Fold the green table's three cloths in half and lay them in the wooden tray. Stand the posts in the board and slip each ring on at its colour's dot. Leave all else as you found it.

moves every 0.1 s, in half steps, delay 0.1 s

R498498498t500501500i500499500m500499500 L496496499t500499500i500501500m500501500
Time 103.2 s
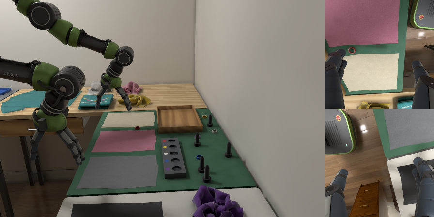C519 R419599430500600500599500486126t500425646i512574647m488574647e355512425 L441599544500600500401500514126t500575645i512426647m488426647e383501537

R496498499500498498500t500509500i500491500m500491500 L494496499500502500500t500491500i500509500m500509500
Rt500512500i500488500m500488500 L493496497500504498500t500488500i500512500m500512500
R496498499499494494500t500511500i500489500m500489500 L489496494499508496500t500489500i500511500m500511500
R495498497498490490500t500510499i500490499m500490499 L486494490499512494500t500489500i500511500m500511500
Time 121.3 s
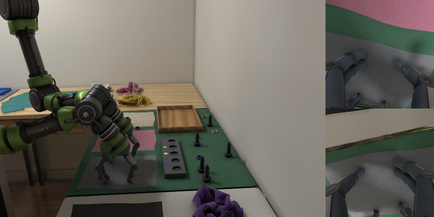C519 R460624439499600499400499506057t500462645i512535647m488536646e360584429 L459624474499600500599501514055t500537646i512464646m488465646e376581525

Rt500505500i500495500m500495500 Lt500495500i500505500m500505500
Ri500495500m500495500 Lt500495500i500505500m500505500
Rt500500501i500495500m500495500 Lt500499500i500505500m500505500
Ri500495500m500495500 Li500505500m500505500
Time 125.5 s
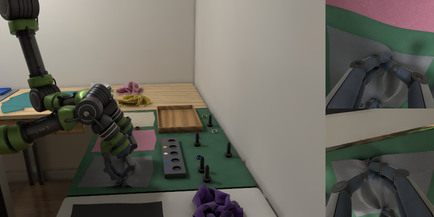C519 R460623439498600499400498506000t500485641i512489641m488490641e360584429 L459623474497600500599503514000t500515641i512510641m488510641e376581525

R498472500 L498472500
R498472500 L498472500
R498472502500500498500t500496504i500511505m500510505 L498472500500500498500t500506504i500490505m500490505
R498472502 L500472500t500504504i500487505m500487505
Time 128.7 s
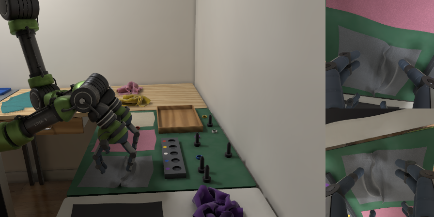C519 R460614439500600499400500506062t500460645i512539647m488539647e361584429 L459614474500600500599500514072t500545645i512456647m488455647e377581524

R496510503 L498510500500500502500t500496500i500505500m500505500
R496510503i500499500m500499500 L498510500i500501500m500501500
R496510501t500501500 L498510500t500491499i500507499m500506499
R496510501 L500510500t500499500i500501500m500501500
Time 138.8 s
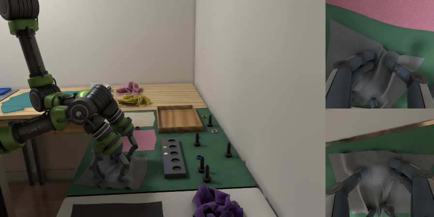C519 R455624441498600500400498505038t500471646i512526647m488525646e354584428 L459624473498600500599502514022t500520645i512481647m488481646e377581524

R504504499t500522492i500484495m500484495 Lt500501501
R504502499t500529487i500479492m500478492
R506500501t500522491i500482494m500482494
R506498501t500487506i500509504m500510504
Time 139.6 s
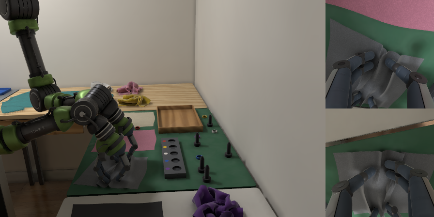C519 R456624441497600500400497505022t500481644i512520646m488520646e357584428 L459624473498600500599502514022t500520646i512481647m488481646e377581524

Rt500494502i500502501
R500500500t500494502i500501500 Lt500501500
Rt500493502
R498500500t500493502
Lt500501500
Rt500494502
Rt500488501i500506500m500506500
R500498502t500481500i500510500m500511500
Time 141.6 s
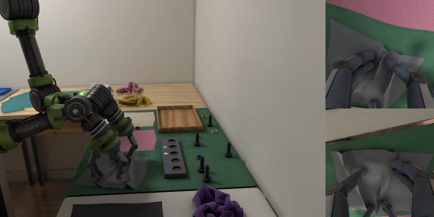C519 R453622442500600500400500505047t500468645i512531646m488531646e352584427 L459624473498600500599502514021t500519646i512481647m488481646e377581524

R496512501
R496510501
R498508500
hold
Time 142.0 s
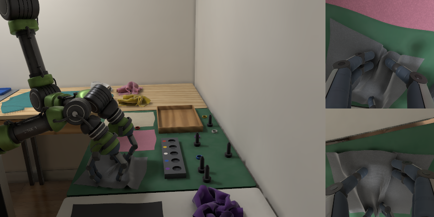C519 R453624442500600500400500505047t500467645i512531646m488532646e351584427 L459624473498600500599502514021t500519646i512481647m488481646e377581524

Ri500501501
hold
hold
R500506500t500506500i500495501m500495501
R502506500t500512500i500489501m500489501
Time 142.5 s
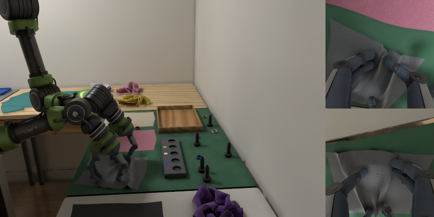C519 R453624442500600500400500505047t500468645i512532646m488532646e352584427 L459624473498600500599502514021t500519646i512481647m488481646e377581524

R504506501
R506506501t500505500i500493500m500499500
R510508500t500505499i500495499m500493498
R510508500t500515494i500486496m500483495
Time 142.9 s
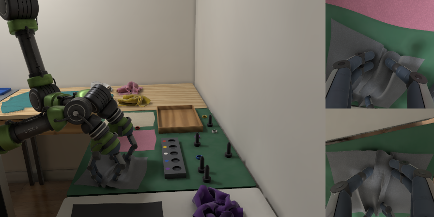C519 R453624442499600500400499505034t500478645i512528647m488531648e353584427 L459624473498600500599502514021t500519646i512481647m488481646e377581524

R510508500t500524489i500477493m500475493
R510506500t500523488i500474492m500478493
R508502499t500514494m500486496
R504498499t500503501i500494500m500495500 Lt500501500
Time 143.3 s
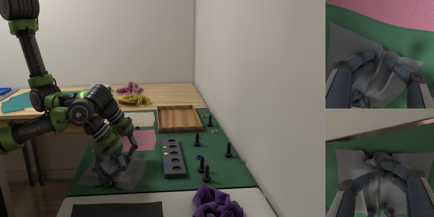C519 R455625442499600500400499505000t500499637i512509642m488510642e354584427 L459624473498600500599502514021t500519645i512481647m488481646e377581524

R502498500t500498503i500499501m500499501
Rt500496504i500501502m500501501
Rt500495504i500502502m500502502
Rt500495504i500503502m500503502
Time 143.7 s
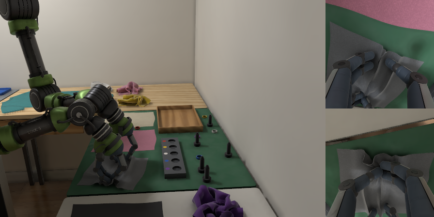C519 R455625442500600500400500505000t500496640i512510643m488510643e354584427 L459624473498600500599502514022t500520645i512481647m488481646e377581524

Rt500495503i500503502m500503502
hold
hold
R498504500 L498502500500500498500
Rt500498501i500503501 L498504502
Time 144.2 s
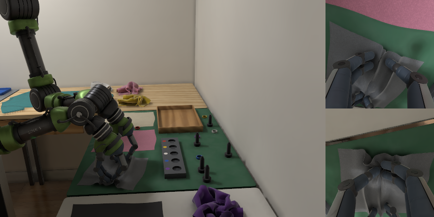C519 R456624442500600500400500505002t500492643i512511645m488511644e354584428 L459624473498600500599502514022t500520645i512481647m488481646e377581524

Rm500503502
L498504500500500498500
Rt500497502m500504502
Ri500503502
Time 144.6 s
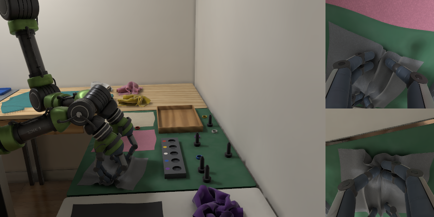C519 R456624442500600500400500505003t500492644i512512645m488511645e354584428 L459624473499600500599501514022t500520645i512481647m488481646e376581525

hold
R498506500i500502501
Rt500501500i500499500m500500501 Lt500496500i500505500m500504500
Rt500505498i500496499m500497499
Rt500509496i500493498m500494498 Lt500495500m500504500
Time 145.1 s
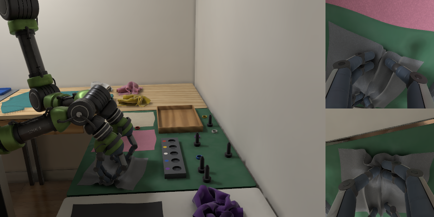C519 R456624442500600500400500505003t500492644i512512645m488512645e354584428 L459624473499600500599501514019t500518645i512482647m488482646e376581525

Rt500509496i500493498m500493498 Lt500495500i500500499m500504500
Ri500493498 L500504502t500495500m500504500
Lt500495500m500504500
Lt500495500i500499500m500504500
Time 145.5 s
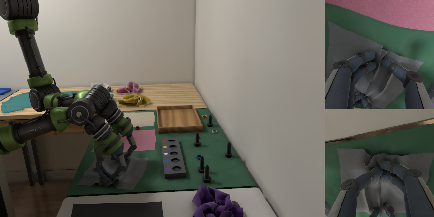C519 R455624442500600500400500505000t500497642i512509645m488510645e354584428 L459624473499600500599501514011t500513645i512483646m488487646e376581525

Lt500495500m500504500
Ri500494498 Lt500494500m500505500
Lt500494499m500505500
Lt500494499m500505500
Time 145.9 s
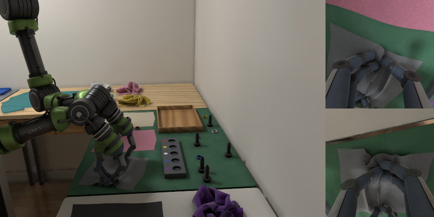C519 R455624442500600500400500505000t500497642i512509645m488510645e354584428 L460624474500600500599500514006t500510646i512482646m488491647e376582525

Lt500493499m500505500
Lm500506500
Lt500496499m500502499
Lt500493496i500504499m500506497
Lt500488494i500508498m500510495
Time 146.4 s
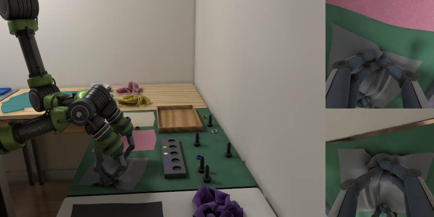C519 R455624442500600500400500505000t500497642i512509645m488510645e355584428 L459624474500600500599500514002t500507647i512482646m488493648e376582525

Lt500485492i500510497m500513494
hold
Lm500512495
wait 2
R500504500
R500502500 L498502500
R500500500 L498498500
R500496500 L498496500
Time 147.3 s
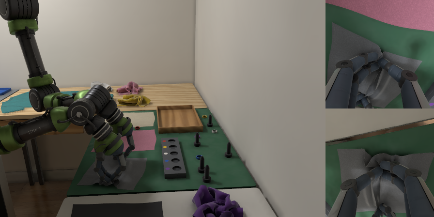C519 R456624442500600500400500505000t500497642i512509645m488510645e355584428 L459624473499600500599501514000t500505645i512489644m488493647e376582525

R500492502t500506498 L498492500
R500488502m500494498 L498488500
R498486502i500494498m500494498 L496484501
R498484500t500506497 L496484501
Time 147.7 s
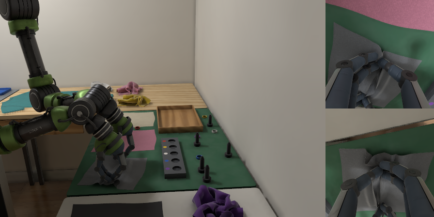C519 R456624442500600500400500505000t500497643i512508645m488509645e355584428 L459623473499600500599501514000t500504645i512489644m488493647e376582525

R498484500m500493498 L496486501
R500484500i500494498 L498486500500500498500
R500486500 L498486502
R500486502t500507497i500493498 L498486502
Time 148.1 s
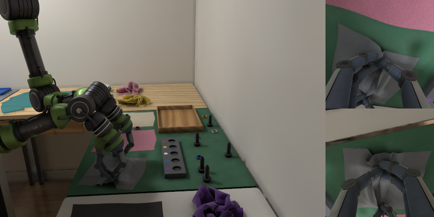C519 R456621442500600500400500505000t500497643i512508645m488509645e355584428 L459621473499600500599501514000t500504645i512489644m488493647e376581525

R498486502 L496488503
R498488502m500493497 L498488500
R498490500
Rt500508496i500493497 L498494500
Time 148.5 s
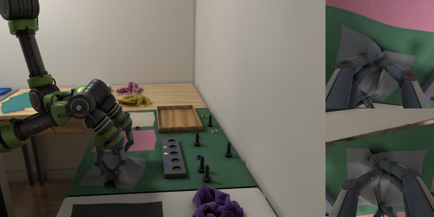C519 R456619442500600500400500505000t500497643i512508645m488509645e356584428 L459619474500600500599500514000t500504645i512489644m488493647e376582525

R500496500
hold
hold
L498498500
hold
